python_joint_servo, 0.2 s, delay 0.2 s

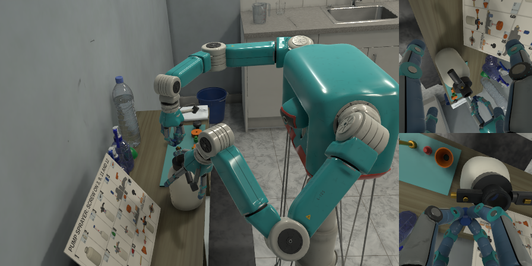R joints 86 29 -71 72 89 -91 0, 527 -78 246, 1 1 -100, 50 87 1, 12, tips 0 -12 122, 12 0 122, 0 13 123, -13 0 122. L joints 40 35 -13 118 -120 100 86, 478 176 289, 39 -44 -81, 82 57 9, 126, tips 0 72 123, 72 0 124, 0 -73 124, -73 0 123. Torso joints 569. Base. Camera 431 1061 981, 0 -85 -53, -100 5 -8
right.servo_j([1.502, 0.501, -1.233, 1.251, 1.549, -1.581, -0.007])
right.gripper.move(0.012)
right.move_thumb(0.000, -0.012, 0.122)
right.move_index(0.012, 0.000, 0.122)
right.move_middle(0.000, 0.013, 0.123)
right.move_ring(-0.013, 0.000, 0.122)
left.servo_j([0.705, 0.602, -0.233, 2.059, -2.097, 1.740, 1.501])
left.gripper.move(0.126)
left.move_thumb(0.000, 0.072, 0.123)
left.move_index(0.072, 0.000, 0.124)
left.move_middle(0.000, -0.073, 0.124)
left.move_ring(-0.073, 0.000, 0.123)
torso.move(0.569)
base.move(0.000, 0.000, 0.000)

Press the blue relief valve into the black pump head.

right.servo_j([1.478, 0.530, -1.236, 1.337, 1.540, -1.578, 0.045])
right.gripper.move(0.000)
right.move_thumb(0.000, 0.006, 0.111)
right.move_index(-0.012, 0.000, 0.107)
right.move_middle(-0.001, -0.013, 0.104)
right.move_ring(0.013, 0.000, 0.104)
left.move_thumb(0.000, 0.073, 0.123)
left.move_middle(0.000, -0.072, 0.124)
